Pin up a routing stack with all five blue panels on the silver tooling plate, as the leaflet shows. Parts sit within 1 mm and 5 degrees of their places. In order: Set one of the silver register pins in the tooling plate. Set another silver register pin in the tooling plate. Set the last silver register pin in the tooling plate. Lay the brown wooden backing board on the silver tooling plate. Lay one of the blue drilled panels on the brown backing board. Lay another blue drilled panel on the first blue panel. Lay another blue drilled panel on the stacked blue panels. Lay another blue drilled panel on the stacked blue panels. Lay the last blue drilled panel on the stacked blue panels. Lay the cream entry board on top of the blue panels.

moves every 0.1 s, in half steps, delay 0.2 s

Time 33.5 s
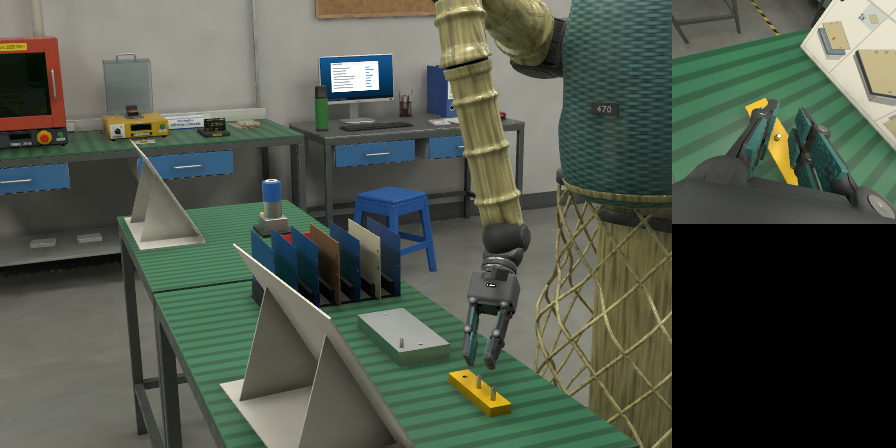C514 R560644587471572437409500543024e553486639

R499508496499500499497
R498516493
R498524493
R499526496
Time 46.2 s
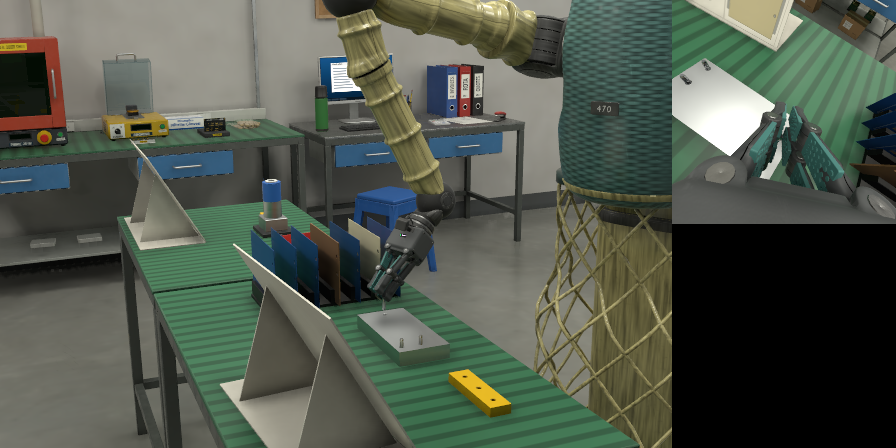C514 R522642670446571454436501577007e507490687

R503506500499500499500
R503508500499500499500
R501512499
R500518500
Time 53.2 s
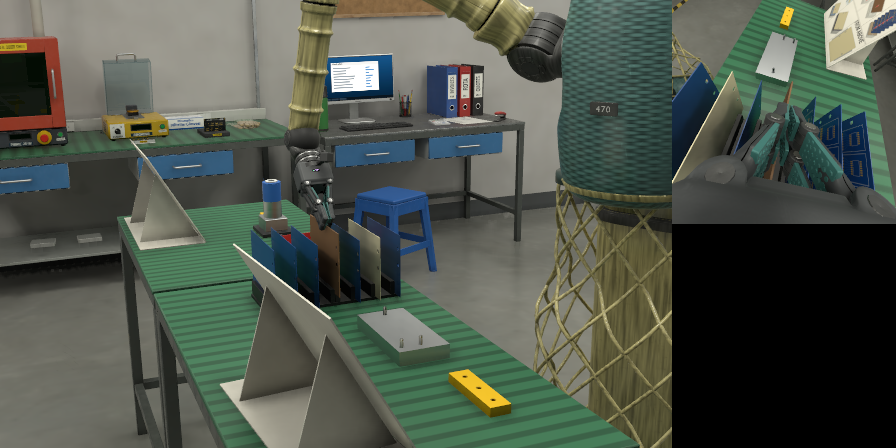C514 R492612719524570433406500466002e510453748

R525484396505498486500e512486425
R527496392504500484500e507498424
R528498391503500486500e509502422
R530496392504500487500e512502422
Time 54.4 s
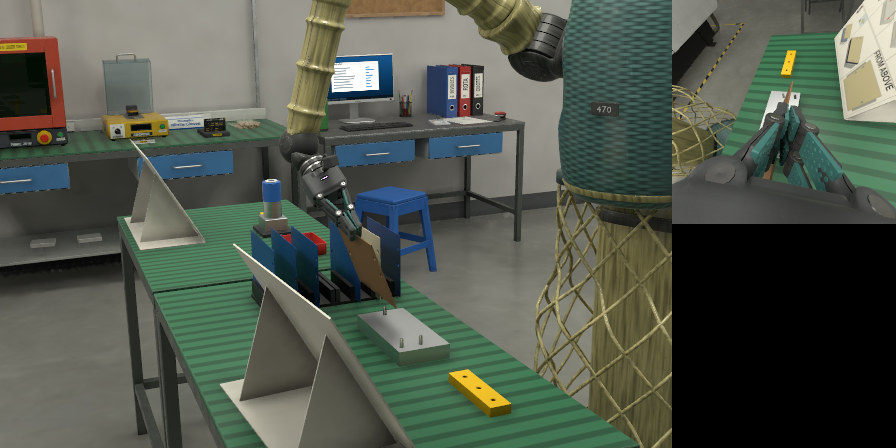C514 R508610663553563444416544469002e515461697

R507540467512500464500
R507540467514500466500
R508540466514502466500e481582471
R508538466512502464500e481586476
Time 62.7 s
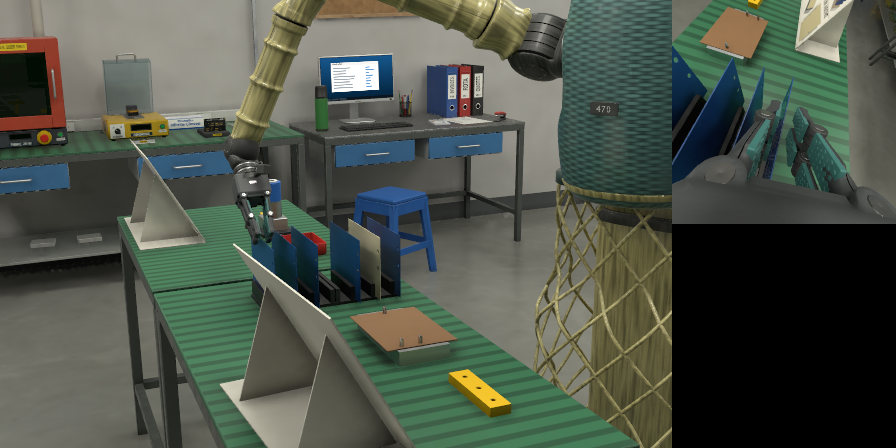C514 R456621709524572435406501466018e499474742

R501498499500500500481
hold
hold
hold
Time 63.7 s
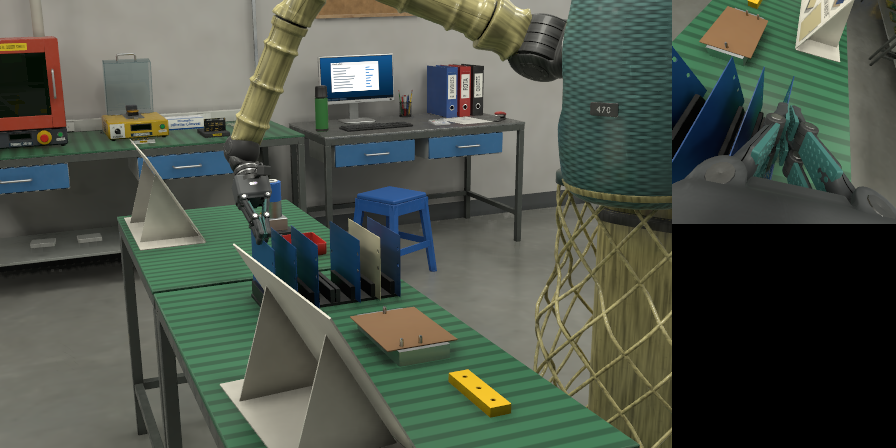C514 R456619709524571434406501466001e500471741

R513436455503498491500
R523464419504498487500
R530486395504498484500e513492426
R530496389504500484500e512498428
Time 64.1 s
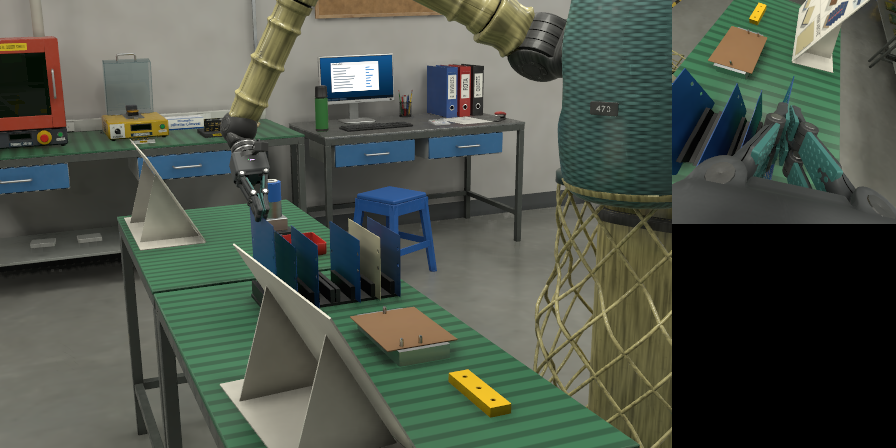C514 R458605703528571436406506465001e505462733

R532498392505500486500e512504425
R534496393505500486500e514504425
R534496391505500486500e516508426
R534498393504502484500
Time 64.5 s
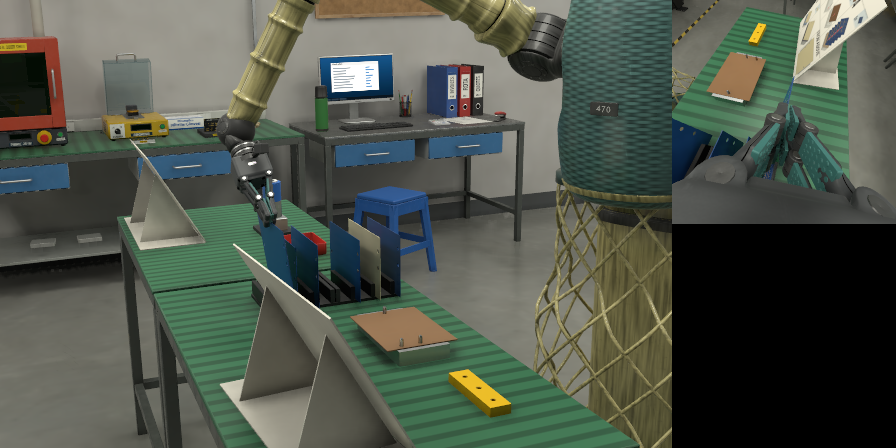C514 R465605680537570439408518465001e508462716

R540512410507502476500
R544526431511500469500
R546536455512500464500
R545540471512500464500e487560462
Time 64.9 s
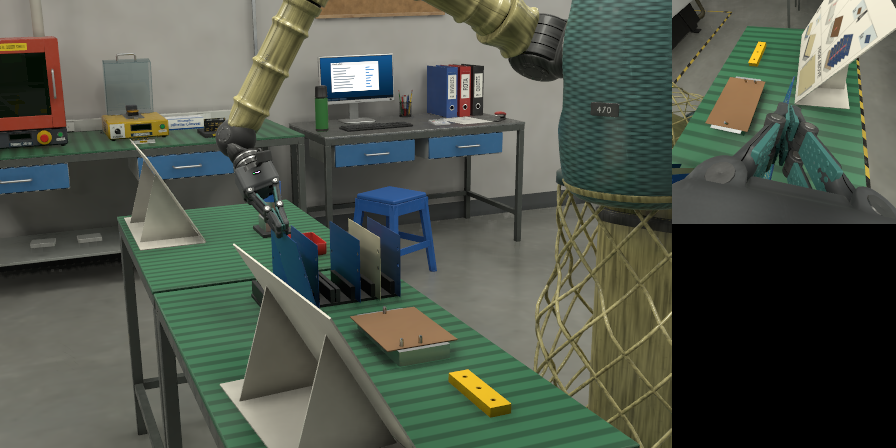C514 R473606659547567443412534467001e510468700

R544542481512500464500
R544542484512500464500
R544542484512500464500
R544542481512500464500
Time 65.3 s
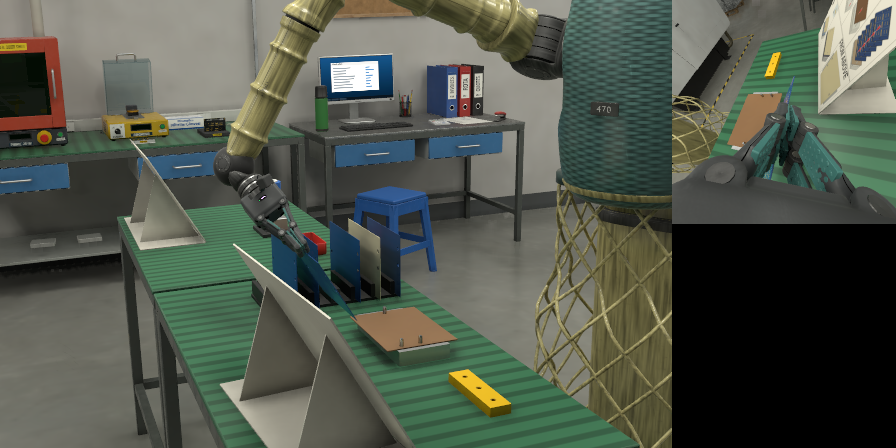C514 R482615653564558449424559472001e508482692

R544540481514500463500
R545540482514500463500
R545542482511500463500e491576486
R544542481512500464500e491582486
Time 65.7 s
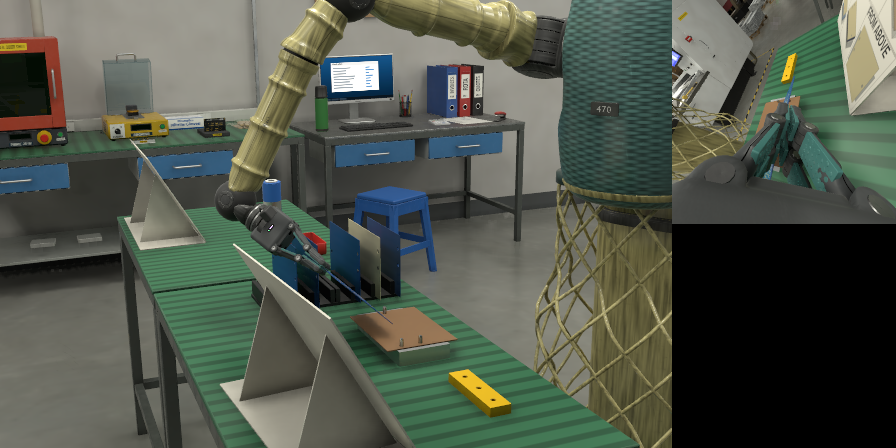C514 R491624649578543455444580479001e506498685

R542542482512500464500e496580487
R542542482512500464500
R539544485512500467500
R535548487511500472500
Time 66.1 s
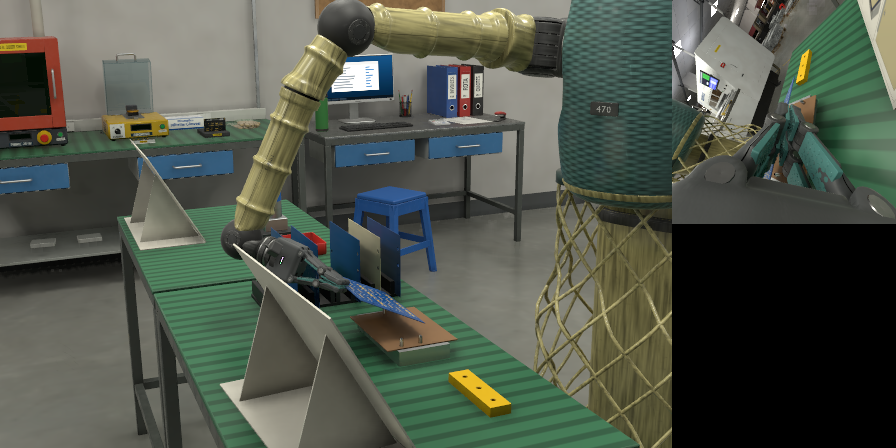C514 R501633645588525458467594487001e505515682

R531550488508502474500
R525546491508502477500
R517534494507502484500
R511522497503500491500
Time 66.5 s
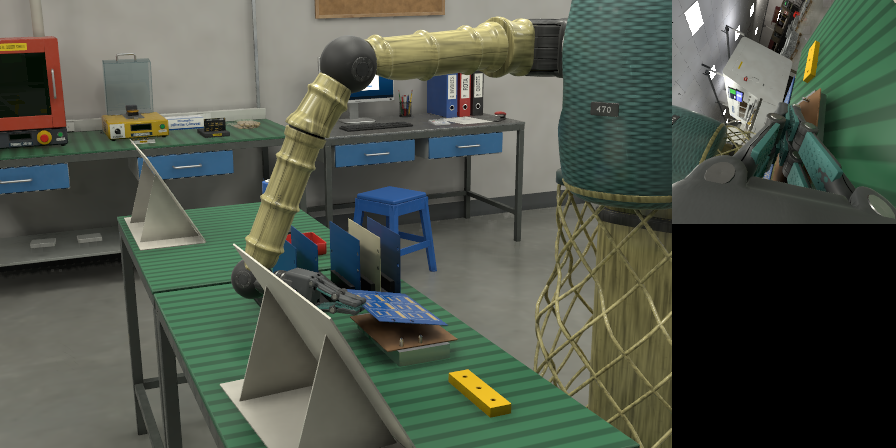C514 R508644642591509460488599494001e506533680

R507510498501500496500
hold
R501500499
hold
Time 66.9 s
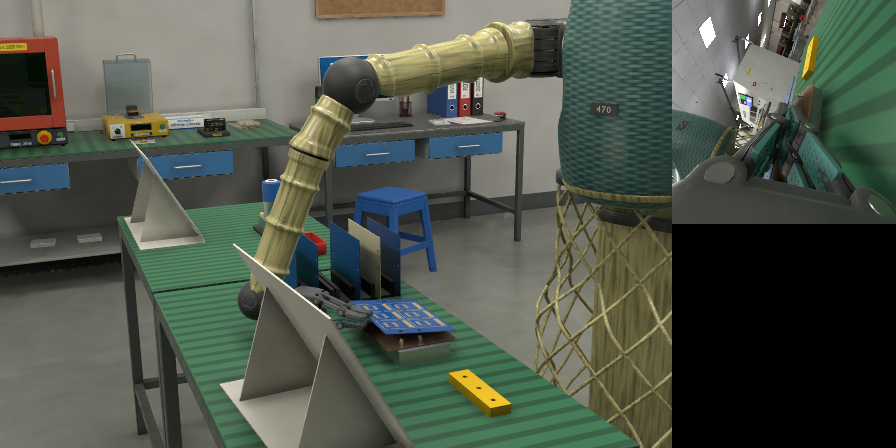C514 R509648642592504460494600497001e507537680

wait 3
R501504499499500499500
R503508497
R504512499
R503512500
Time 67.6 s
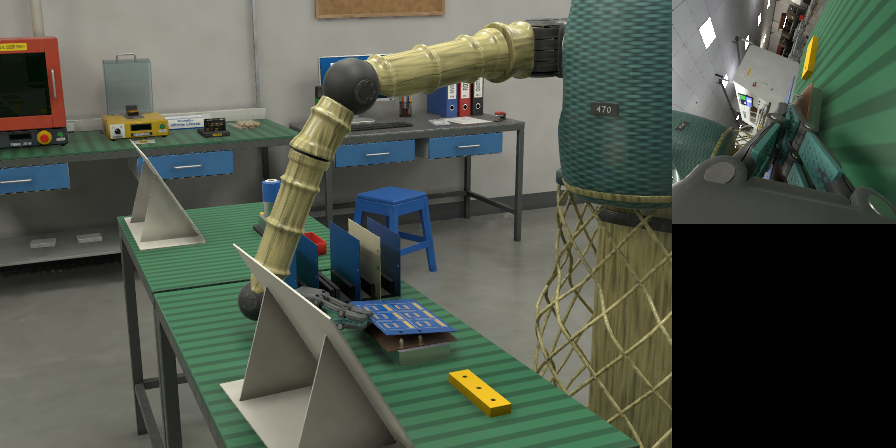C514 R510649642592504460494600496001e507539680

R503512500
R501510499
hold
hold
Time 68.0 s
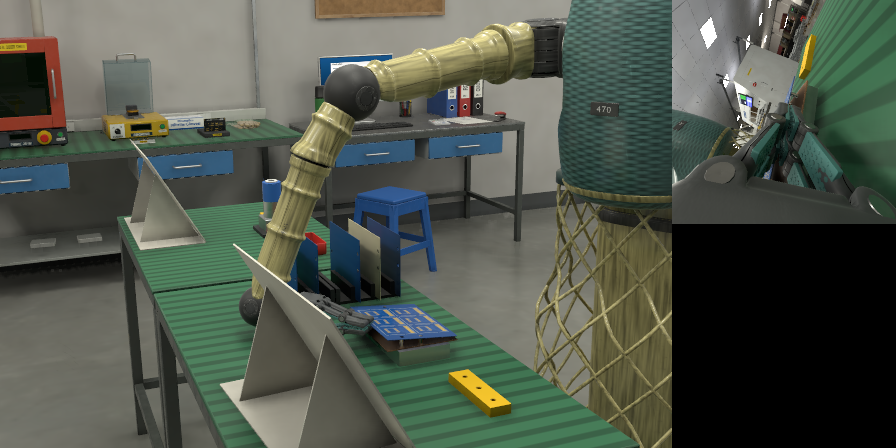C514 R510652641592503460494600496001e508542680

hold
hold
R500500500500500500509
hold
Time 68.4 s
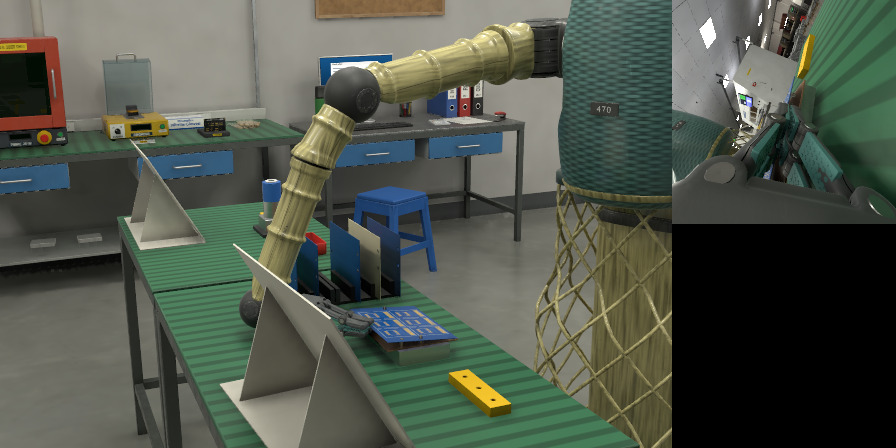C514 R510652641591504460494600496001e508542680

hold
hold
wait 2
R494500497e496506507
R483500495e496510510
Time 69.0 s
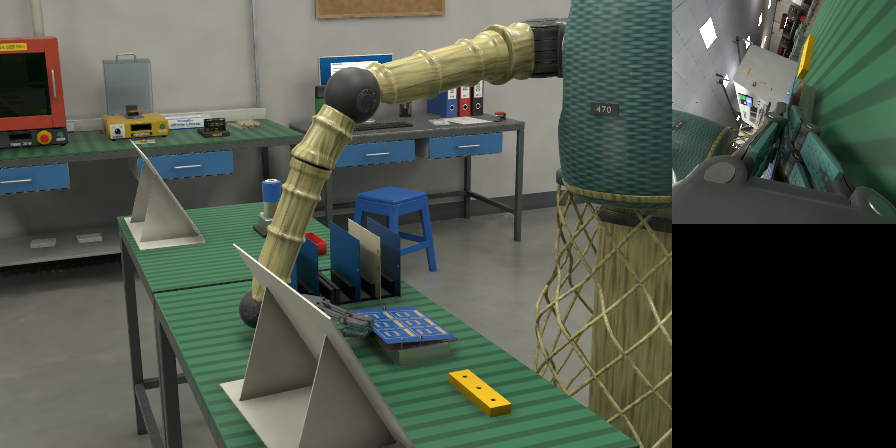C514 R510652641591504460494600496005e508542680

R472498498499500501500e496508513
R466492506497500506500
R466470517495500517500
R471446524492502526500
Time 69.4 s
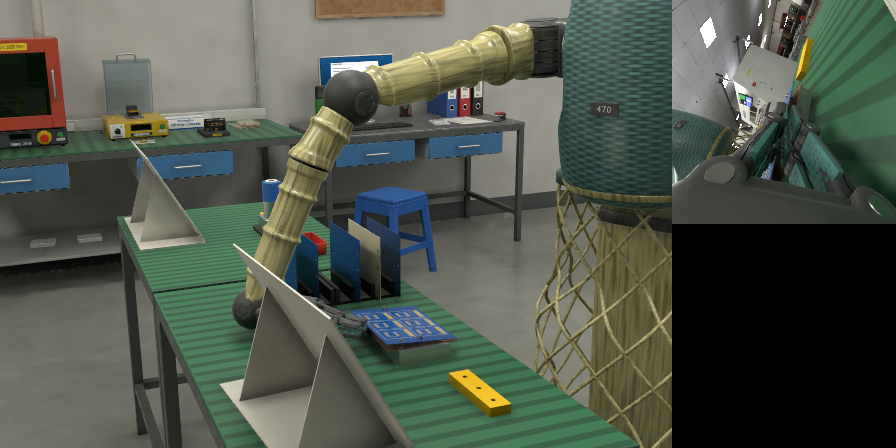C514 R504652641591505460493600495005e506543682

R481424526489502531500
R490414527488500536500
R493410527488500536500e502352513
R492414528488500536500e505362521
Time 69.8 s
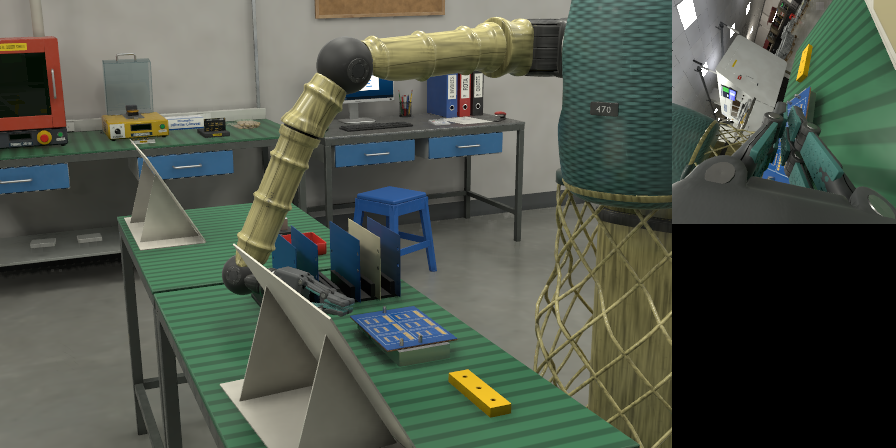C514 R500637647588521457471595488005e504519683

R489420534488498536500e509374525
R486428540488498536503
R482438547488500536500
R478448554488500536504
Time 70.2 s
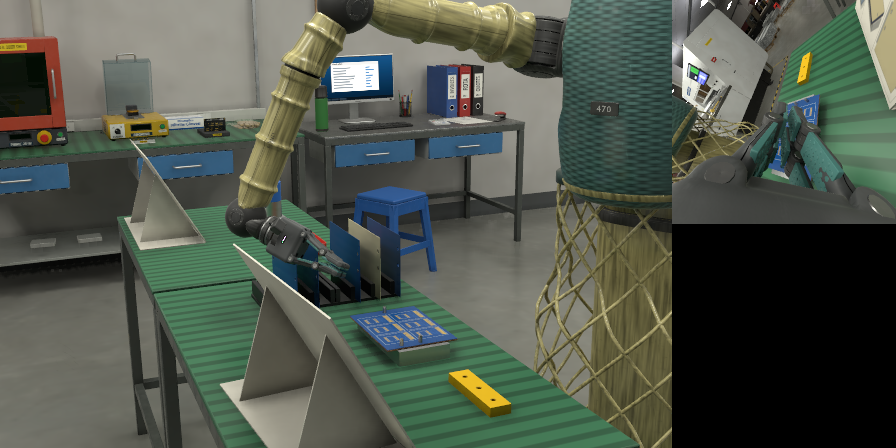C514 R497621654579539454447582479005e506491689

R474460561489500534500
R468470567489500534500e505434555
R463482575489498534500e498448565
R459492585488498536504
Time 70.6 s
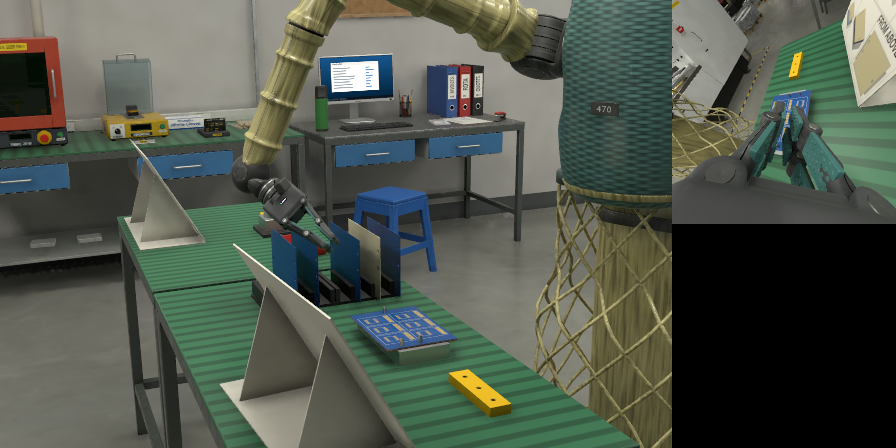C514 R492612667567554448428564473008e508473699

R456502591488500536500
R456506594489500534500
R456508594489500534500e486482589
R456508594489500534504e486486601
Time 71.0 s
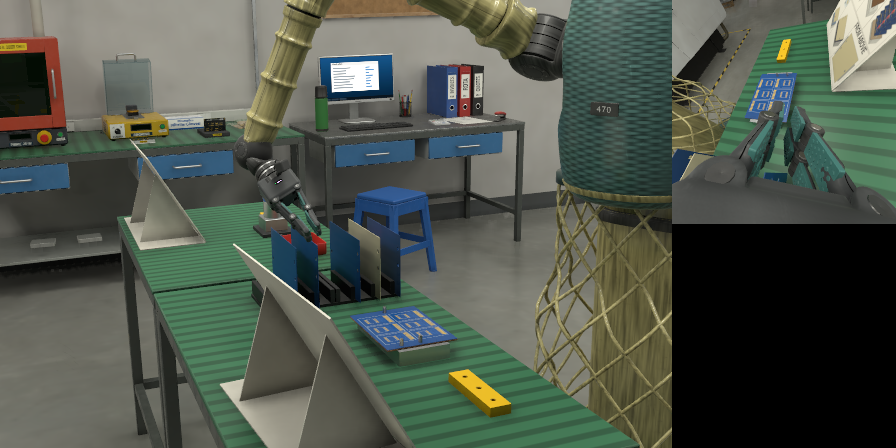C514 R482612686551564443414540468012e506467715

R456508594489500534500
R457508590489502534500
R464506574492502528500
R474504558493500521500e498500571
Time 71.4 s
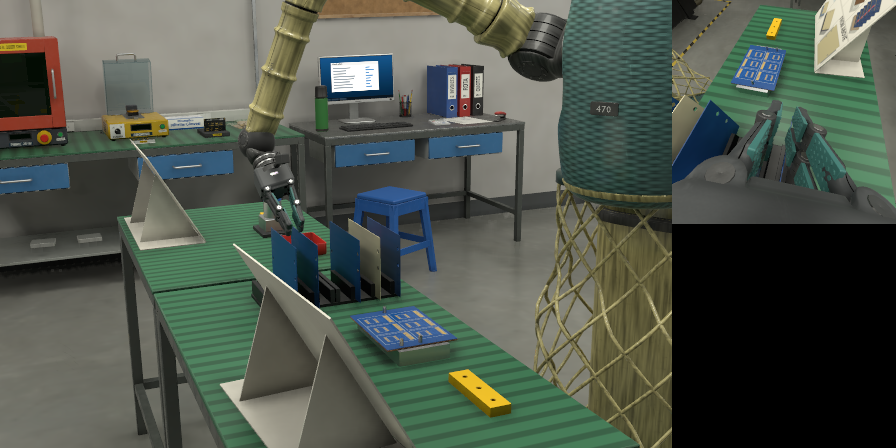C514 R472614706533569436407514466016e503464737

R484502537495500514500
R490502521497500509500
R496500510
R499498501500500503500
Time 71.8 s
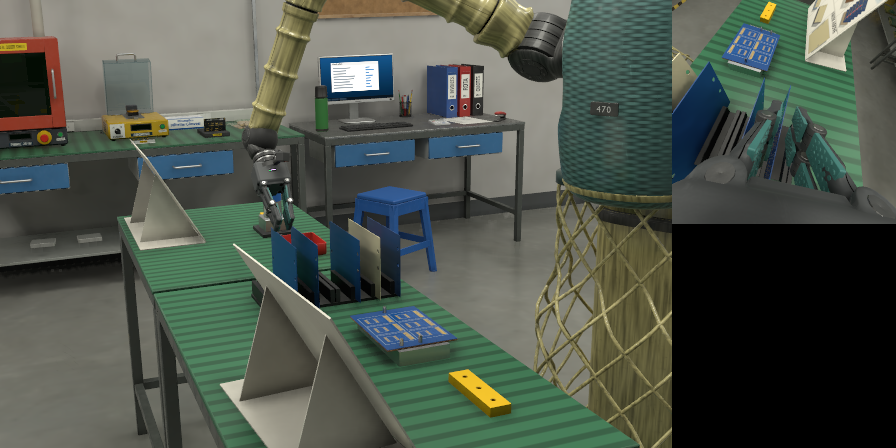C514 R467615715525570433406501466016e503465748

hold
hold
hold
hold
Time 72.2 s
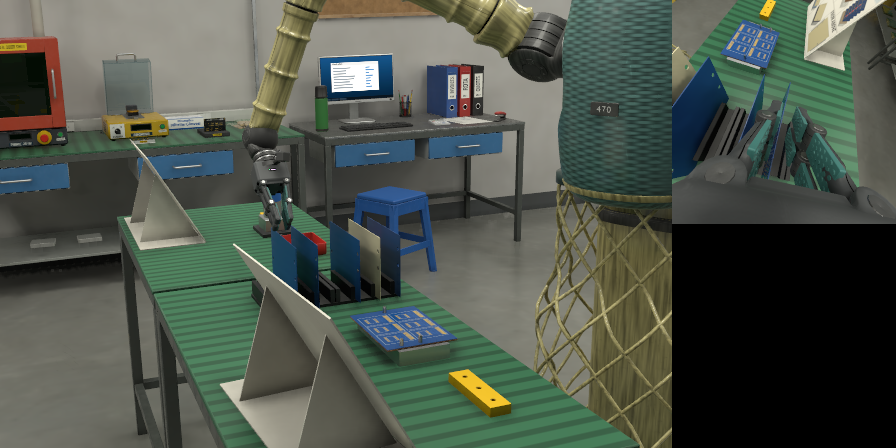C514 R467615716524570433406500466016e503465749

hold
R503506494
R506516491501500499500
R506524491
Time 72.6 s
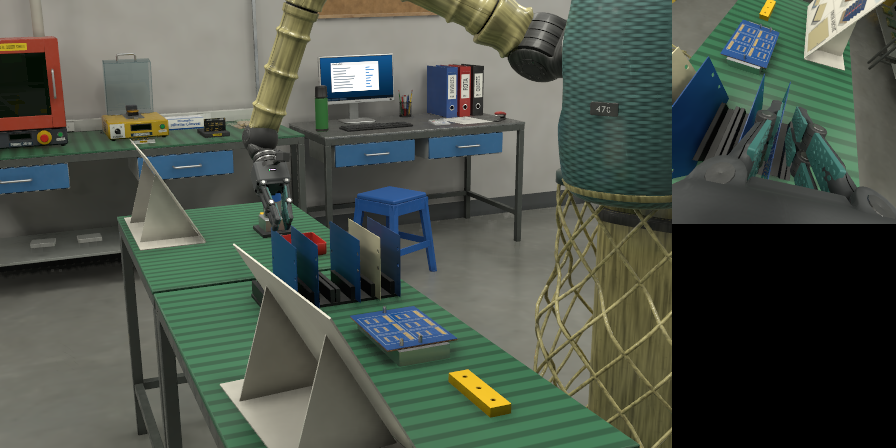C514 R467615715524570433406500466016e503465748

R503526491
R503520494
R503514497
hold
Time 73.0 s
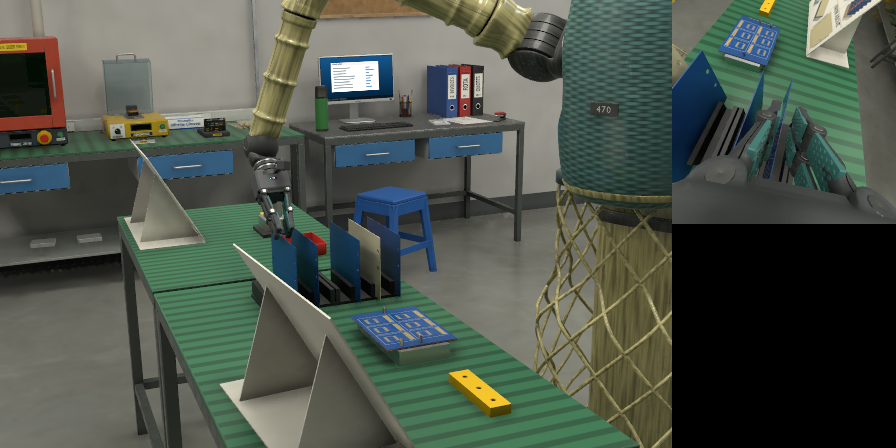C514 R468620714525570434406501466016e501469747

hold
R501498499500500500484
hold
hold
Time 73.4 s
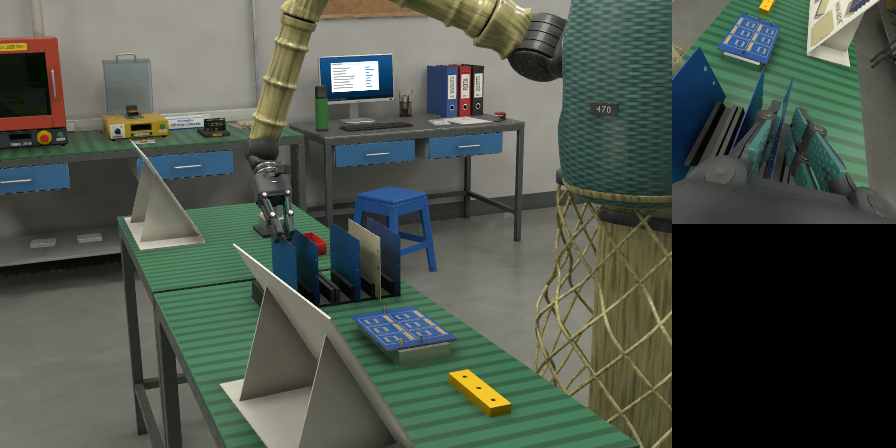C514 R468621714525570434406501466016e500470747

hold
hold
hold
R501482499e507484504
R501460499e514468500
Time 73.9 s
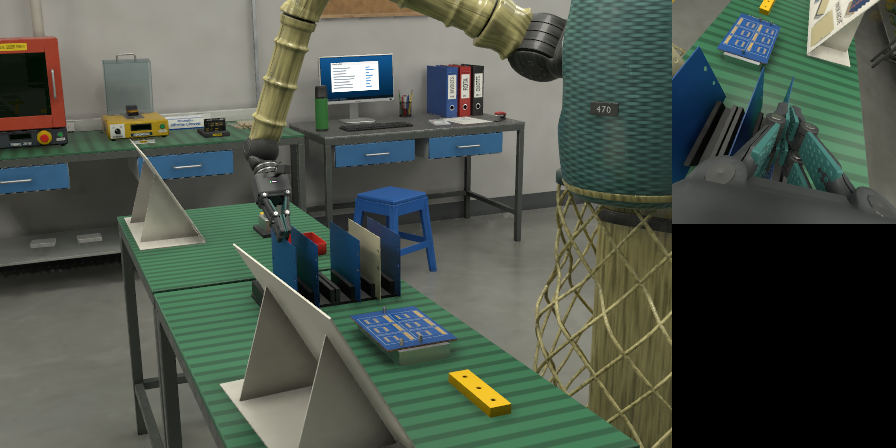C514 R468621714525570434406501466001e500470747

R503434497501498499500e524450487
R505420489501498496500e531442474
R516436452504498490500e526456450
R524464415504498487500e516478432
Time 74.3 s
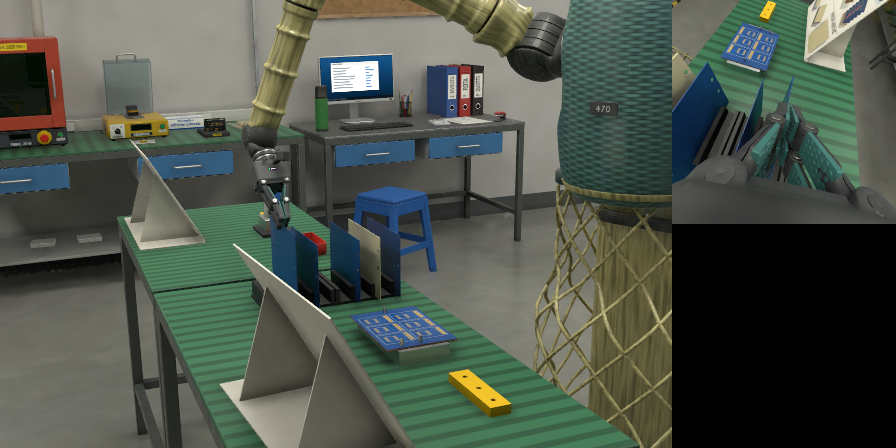C514 R468609713526570434406503466001e505460745

R528486394505498486500e510494423
R531496391504500484500e507500424
R532498392504500484500e509504422
R532498395504500484500e510506423
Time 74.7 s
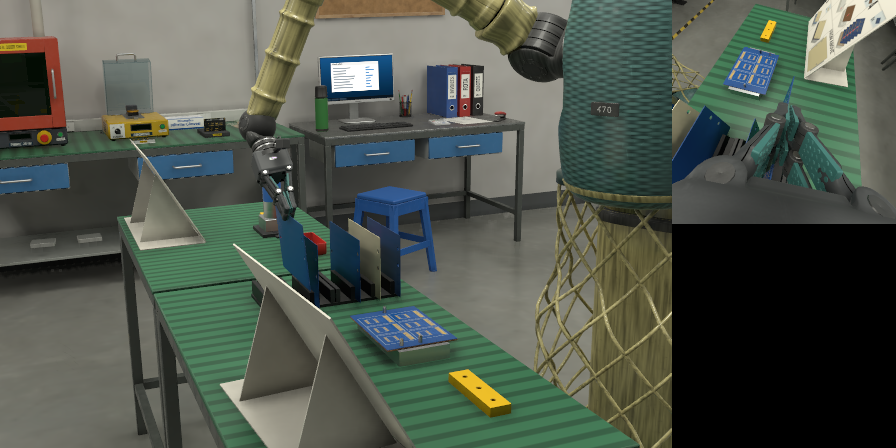C514 R474605692534570437407514465001e508457729

R532498392505500486500e513508423
R532500392507500484500e513510426
R537510408508500477500e507528426
R539526429509502470500
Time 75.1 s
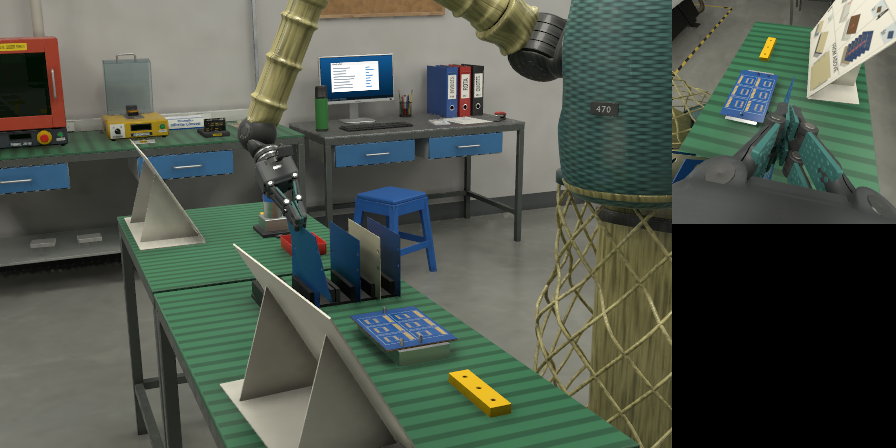C514 R481605670543568441410527466001e511459712

R533536451511502466500
R531540468511500463500
R531542477511500463500
R531542477512500464500
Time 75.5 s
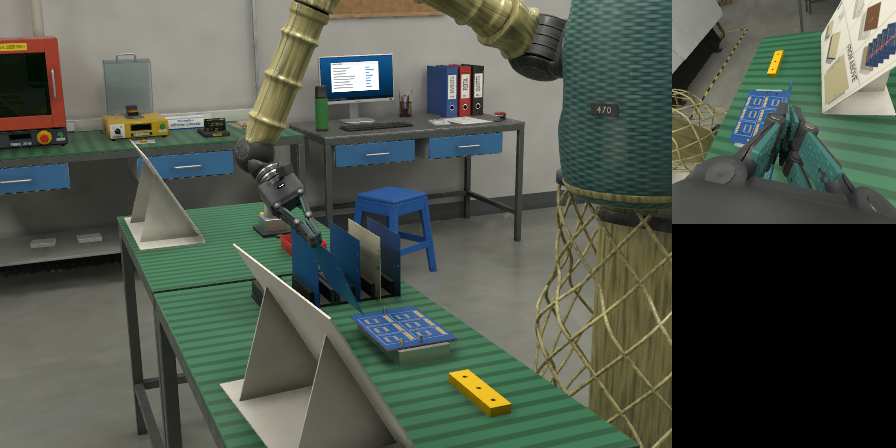C514 R488612658559560446419551469001e510470698

R532542475514500463500
R532542475514500463500e484578473
R531542477512500464500
R529542478512500464500
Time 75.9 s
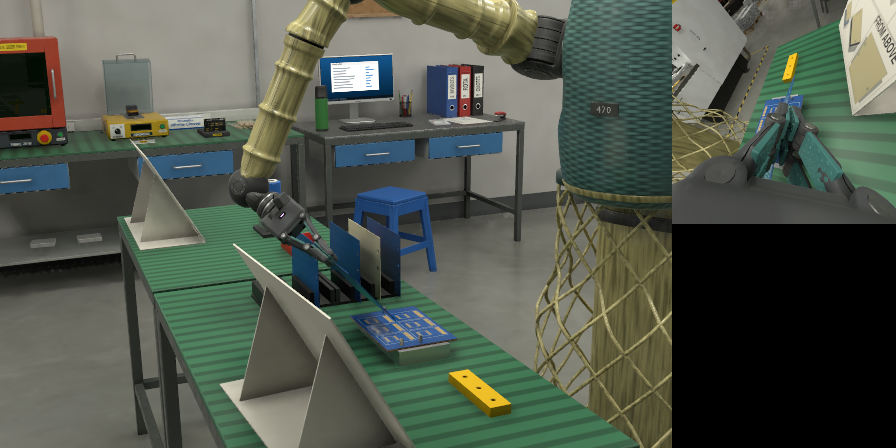C514 R494620653572549451434571475001e508483691

R531542477512500464500
R532540475512502464500
R531540477512502464500
R529542478511500466500
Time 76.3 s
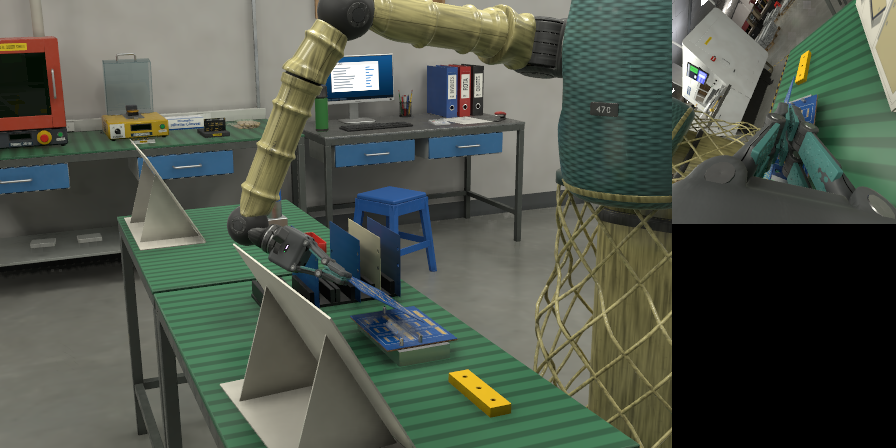C514 R501630648584531456459590484001e505505684

R527546481511500469500
R525548483509502470500
R522548486510502473500e500586500
R520546488508500477500e503576503
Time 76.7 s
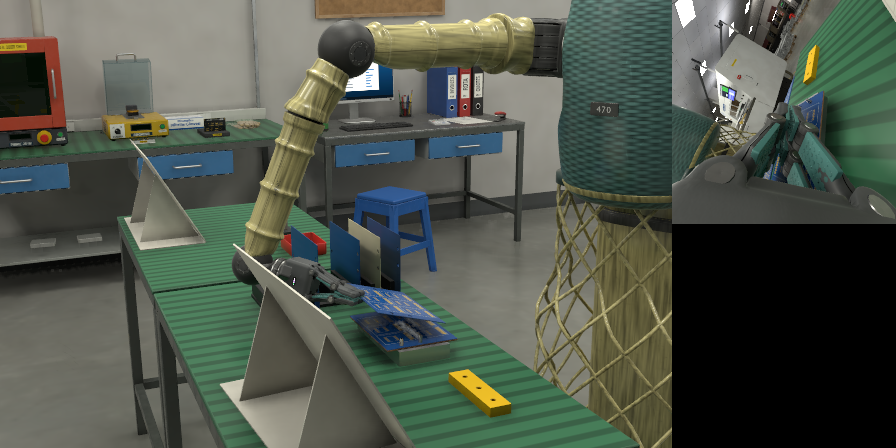C514 R507640644590513458482598491001e505524681

R515534493505500486500e501558501
R510522496503502491500
R503508497501502496500
R503504500
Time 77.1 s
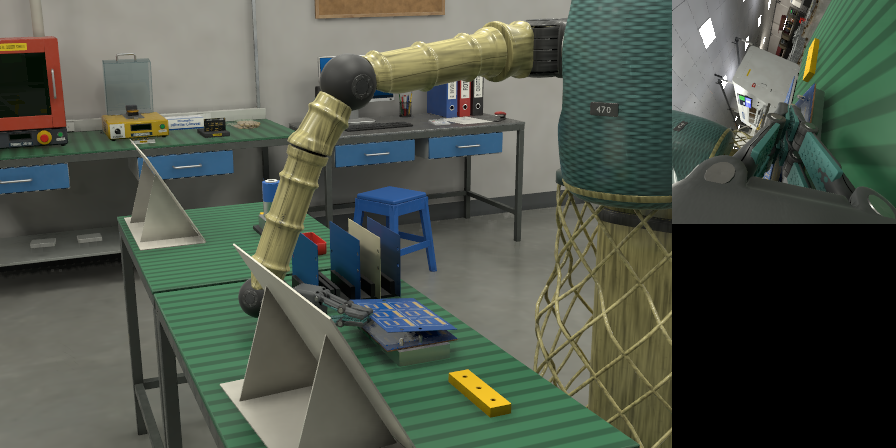C514 R510648642591504458494600496001e506536682

hold
hold
R501498499
hold
hold
